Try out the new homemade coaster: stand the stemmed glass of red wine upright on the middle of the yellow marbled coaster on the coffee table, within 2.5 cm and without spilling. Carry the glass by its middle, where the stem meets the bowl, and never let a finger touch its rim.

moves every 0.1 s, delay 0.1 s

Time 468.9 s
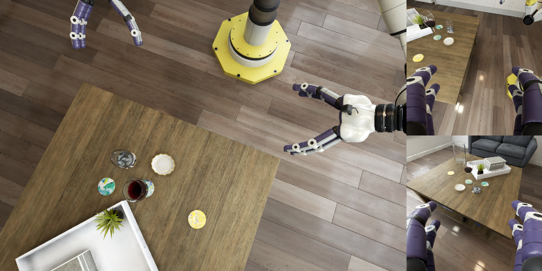C578 R402700387504558419401493490202t529383735i529616735m471616735r471384735e406752517 L584703306429568518520495598202t529617735i529383734m471383734r471617734e720708358

hold
R500502500e495497508 L500502500
R500507500e485492524 L500507500e497510499
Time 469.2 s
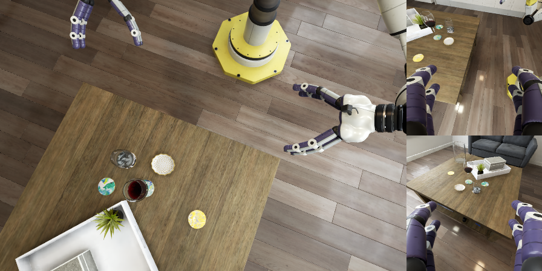C578 R402700387504558419401493490202t529383735i529616735m471616735r471384735e406752517 L584703306429568518520495598202t529617735i529383734m471383734r471617734e720708358

R500514500e479491534 L500514500e496519499
R500521500e479495535 L499522500e496526498
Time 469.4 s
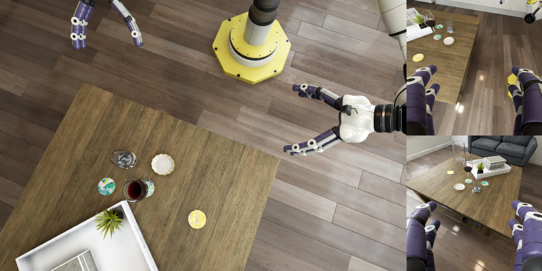C578 R402703387503559419401493491202t529383735i529616735m471616735r471384735e403750521 L584705306429568518520495598202t529617735i529383734m471383734r471617734e719710358

R500525500e483501532 L499526500501500500500e497529498
R500529500499499499500e487505531 L500530500e497532498
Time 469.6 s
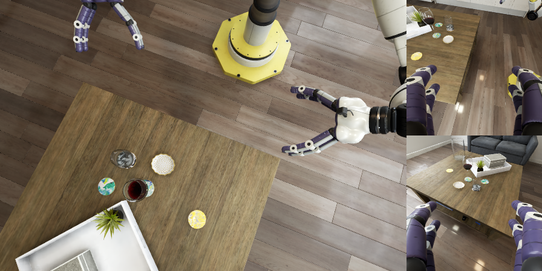C578 R402708387503560420401493491202t529383735i529616735m471616735r471384735e399749528 L584710306429568518520495598202t529617735i529383734m471383734r471617734e719715357

R499527500e491508525 L500528499e498529498
R500524501e493510518 L500524499e498527497
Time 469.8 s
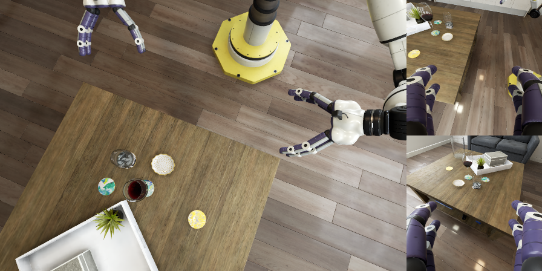C578 R402714387503560420401494491202t529383735i529616735m471616735r471384735e395749534 L584716306429568518520495598202t529617735i529383734m471383734r471617734e718722357

R500523501e493511513 L500522499e498525496
R500521500e493511511 L500521500e498525496
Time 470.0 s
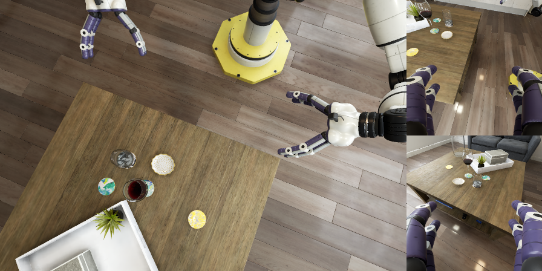C578 R402719387504559420401494491202t529383735i529616735m471616735r471384735e394751538 L584721306428568518520495598202t529617735i529383734m471383734r471617734e718728357

R500522500e493512510 L500523500e498526496
R500522500500500500500e494512509 L500523500e498527496
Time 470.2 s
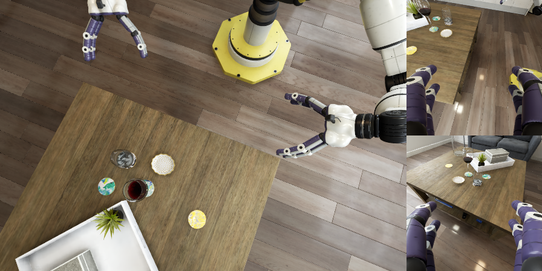C578 R402723387504559419401494491202t529383735i529616735m471616735r471384735e392753541 L584726306429568518520495598202t529617735i529383734m471383734r471617734e718733356

R500522500e495513508 L500522500e498525496
R500520500e495512508 L500520500e499523496
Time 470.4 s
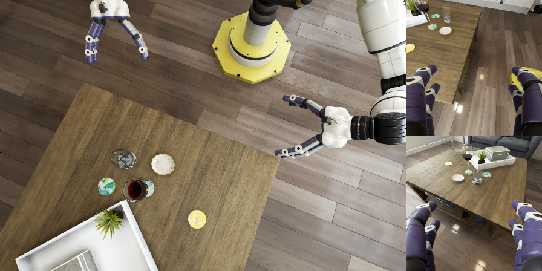C578 R402728387504559420401494491202t529383735i529616735m471616735r471384735e391756543 L584731306429568518520495598202t529617735i529383734m471383734r471617734e718739355

R500521500e495512507 L500520500e499523495
R500522500e495514507 L500522500e499526495
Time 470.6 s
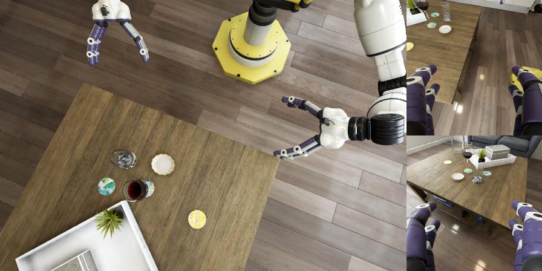C578 R402733387504559420401494491202t529383735i529616735m471616735r471384735e389758544 L584735306429568518520495598202t529617735i529383734m471383734r471617734e718744355

R499520500e496514507 L500521500e498526495
R500520501e496514507 L500520501e499525495
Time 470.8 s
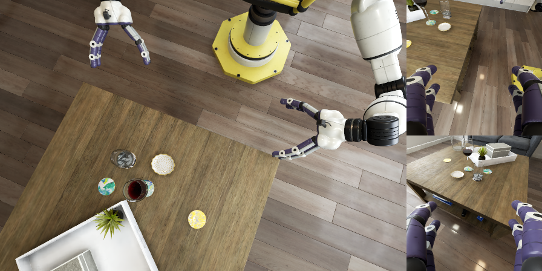C578 R402737387504559420401494491202t529383735i529616735m471616735r471384735e388761546 L584740306429568518520495598202t529617735i529383734m471383734r471617734e718749354

R500520500e496513507 L499519501e499524495
R500515500e495511506 L500515501e498522494
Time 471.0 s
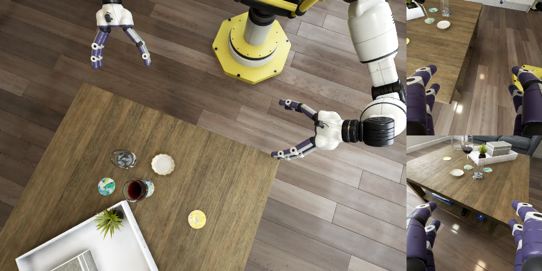C578 R402741387504559420401494491202t529383735i529616735m471616735r471384735e387763547 L584744306429568518520495598202t529617735i529383734m471383734r471617734e718755353

R500509500499499500500e494506504 L500509500e498517493
R500502500e496501504 L500502500e498508495
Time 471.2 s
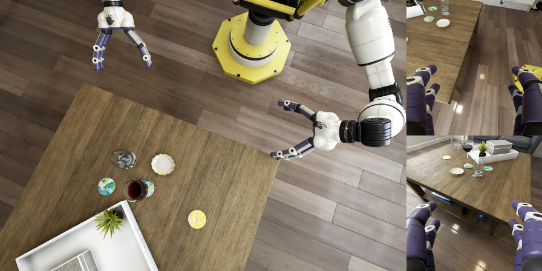C578 R402744387504559419401494491202t529383735i529616735m471616735r471384735e386765548 L584747306429568518519495598202t529617735i529383734m471383734r471617734e718759352

Re498497503
R500498501
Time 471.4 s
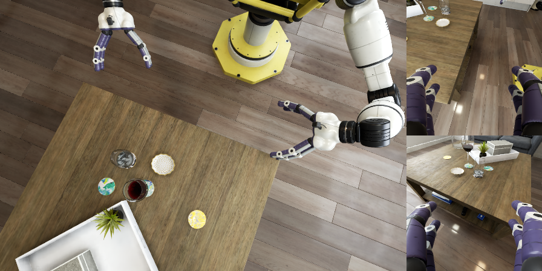C578 R402744387504558419401494490202t529383735i529616735m471616735r471384735e385766549 L584746306428567518520495598202t529617735i529383734m471383734r471617734e717762351

L500504500500500500500
hold
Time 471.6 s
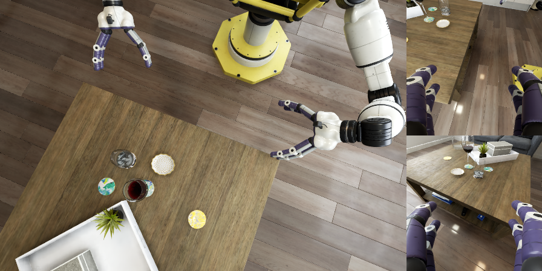C578 R402744387504559419401494490202t529383735i529616735m471616735r471384735e385765549 L584746306429568518520495598202t529617735i529383734m471383734r471617734e717761350

L499500500t500495500i500505500m500505500r500495500
L491500497499499500500t500488500i500512500m500512500r500488500
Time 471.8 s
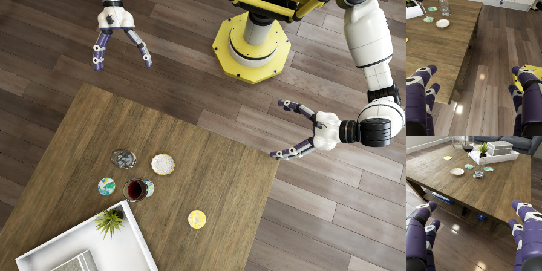C578 R402744387504558419401494490202t529383735i529616735m471616735r471384735e385765549 L584746307428567518520495598202t529617735i529383734m471383734r471617734e717761351

L480500494499498501500t500488500i500512500m500512500r500488500
L466500490499496503500t500491500i500511500m500511500r500489500
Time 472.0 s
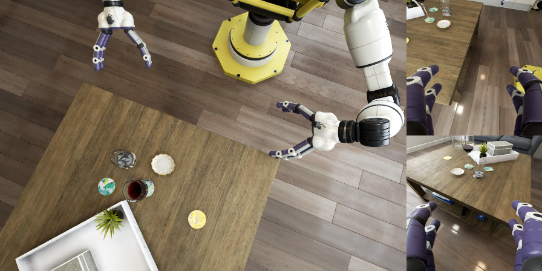C578 R402744387504559419401494490202t529383735i529616735m471616735r471384735e385765549 L582746306428567517519496598191t529608735i529392735m471392735r471608735e716761350

L456499486499494505500t500494500i500511500m500511500r500489500
L450499485498492507500t500495500i500511500m500511500r500489500
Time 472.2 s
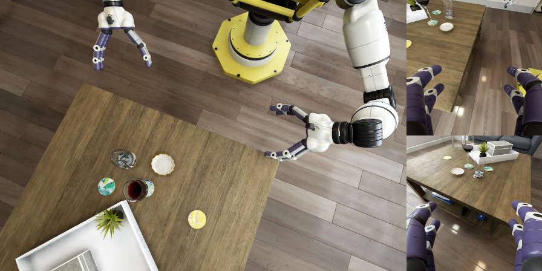C578 R402744387504559419401494490202t529383735i529616735m471616735r471384735e385765549 L574746303426566515516496599179t529603735i529398735m471398735r471602735e712762349

L448498484497490508500t500494500i500511500m500511500r500489500
L447499484497489508500t500493500i500511500m500511500r500489500
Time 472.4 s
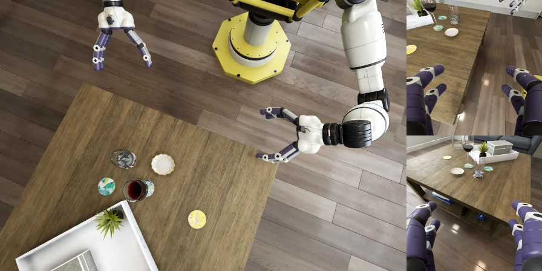C578 R402744387504559419401493490202t529383735i529616735m471616735r471384735e385765549 L563746300423563510511497599168t529599735i529405735m471405735r471595735e706764347

L447498484496488509500t500492500i500511500m500511500r500489500
L447498484496488510500t500492500i500511500m500511500r500489500
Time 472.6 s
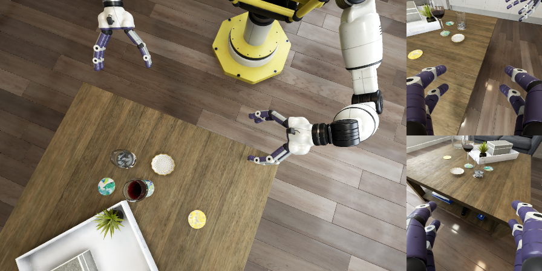C578 R402744387504559419401493490202t529383735i529616735m471616735r471384735e385765549 L552745296420559504504499600157t529595735i529412735m471412735r471588735e699766345

L447500485496487510500t500492500i500510500m500510500r500490500
L448500484496487511500t500491500i500505500m500505500r500495500
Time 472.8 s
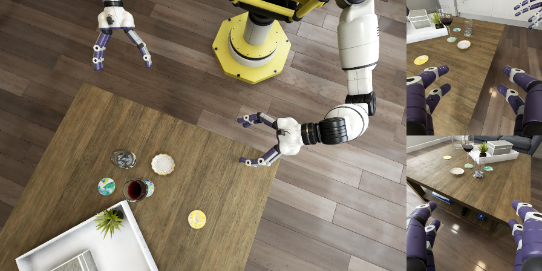C578 R402744387504559419401493490202t529383735i529616735m471616735r471384735e385765549 L540745292416554497497501600145t529590735i529418735m471418735r471582735e693769345

R500500500 L448499485496487511500t500491500i500504500m500504500r500496500
L446500484496487511500t500491500
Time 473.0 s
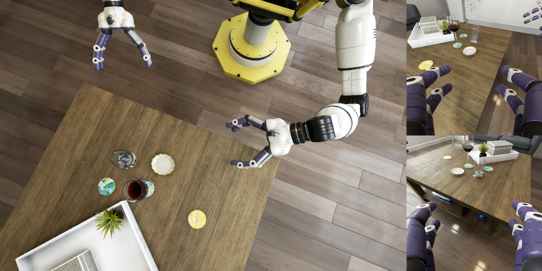C578 R402744387504559419401493490202t529383735i529616735m471616735r471384735e385765549 L529744289413549489488502599136t529584735i529422735m471422735r471578735e686772345

L447499485495486511500t500501500i500505500m500505500r500495500
L447500485495486511500t500499500i500501500m500501500r500499500
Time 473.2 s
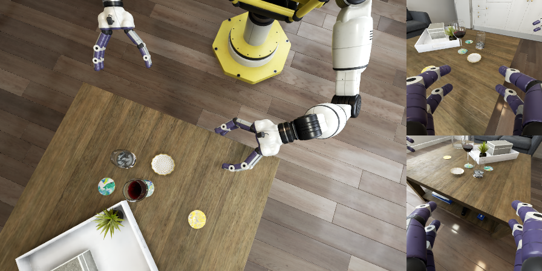C578 R402744387504559419401493490202t529383735i529616735m471616735r471384735e385765549 L518744285412543481480503598130t529579735i529423735m471423735r471577735e679776346

L447501485496487510500i500503500m500503500r500497500
L447501484496487510500t500493500i500507500m500507500r500493500
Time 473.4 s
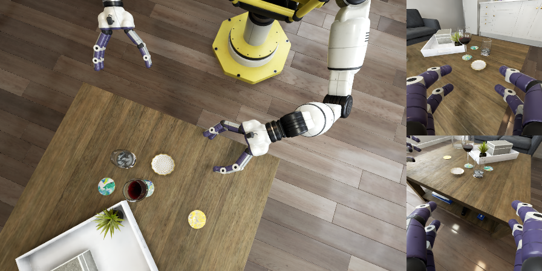C578 R402744387504559419401493490202t529383735i529616735m471616735r471384735e385765549 L507744281411537472472503596130t529580735i529425735m471425735r471575735e670780347

L446501483496487510500t500496500i500499500m500499500r500501500
L447502483496487510500e448519519
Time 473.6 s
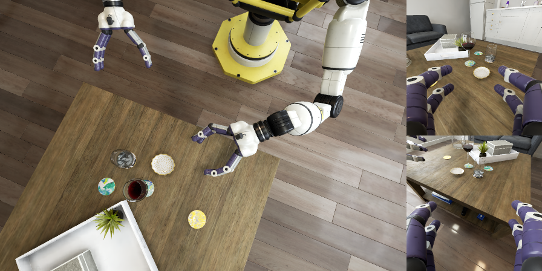C578 R402744387504559419401493490202t529383735i529616735m471616735r471384735e385764549 L495744278412531465464503593122t529577735i529428735m471428735r471571735e660783349

L447502483496488509500
L446503483496488508500
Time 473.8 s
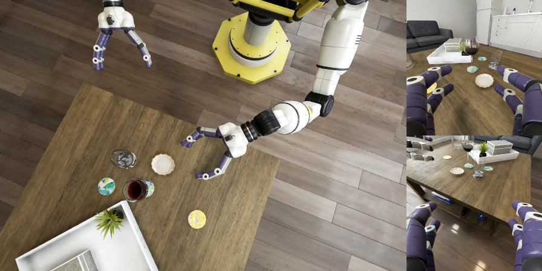C578 R402744387504559419401493490202t529383735i529616735m471616735r471384735e385764549 L485743273413525458457502590124t529576735i529426735m471426735r471574735e649786352

L447505482497489508500
L451506482497490507500
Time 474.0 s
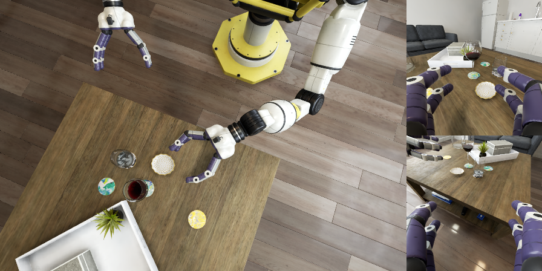C578 R402744387504559419401493490202t529383735i529616735m471616735r471384735e385764549 L473744269415521452451501587125t529576735i529425735m471425735r471575735e637787356

R500500500499500500500 L453507483497492505500e449500520
L464507486498494503500e462495513
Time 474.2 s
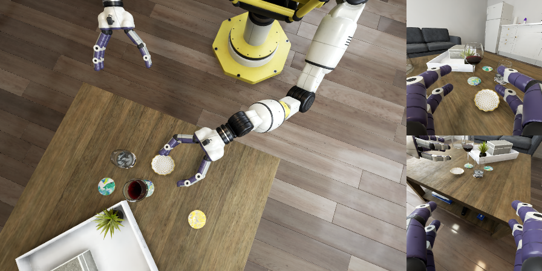C578 R402744387504559419401493490202t529383735i529616735m471616735r471384735e385764549 L463745265416516447447500585125t529576735i529425735m471425735r471575735e626787360

L474507488
L487505493499498501500
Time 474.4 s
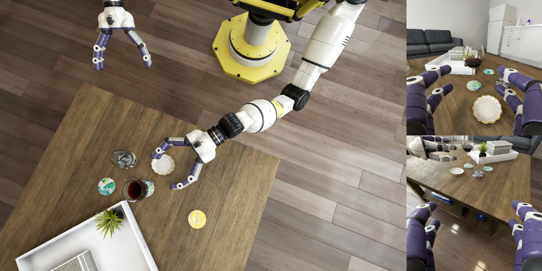C578 R402744387504559419401493491202t529383735i529616735m471616735r471384735e385765549 L456746262418515445444500583125t529576735i529425735m471425735r471576735e618785361

L496503497
hold
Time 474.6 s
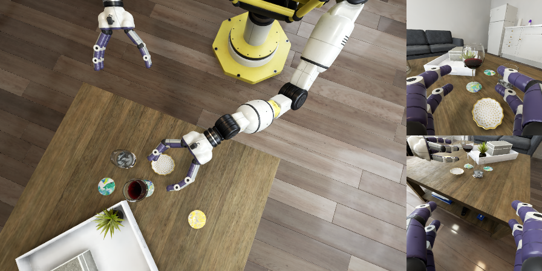C578 R402744387504559419401493491202t529383735i529616735m471616735r471384735e385765549 L453747261418514444444500583125t529576735i529425735m471425735r471576735e615784362

hold
L494503495t500496500i500504500m500504500r500495500
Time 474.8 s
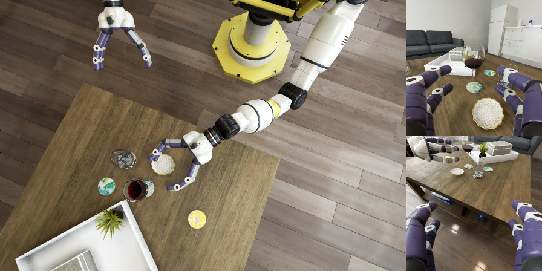C578 R402744387504558419401493490202t529383735i529616735m471616735r471384735e385765549 L454747261418514444444500583125t529576735i529425735m471425735r471576735e615785363

L487505489t500500499i500501500m500501500r500499500
L481506485t500497500i500506500m500506500r500494500
